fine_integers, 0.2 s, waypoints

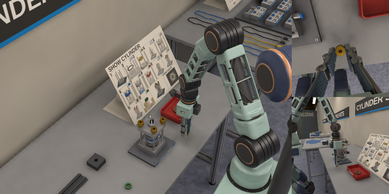R 361 -191 54, 0 0 -100, 4 -100 0, 23. Camera -104 858 1289, 40 -62 -67, -85 -53 -1
36082,-19077,5450,31365,642,-63,2347

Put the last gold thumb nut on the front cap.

36789,-18512,8450,30870,5958,-121,1384
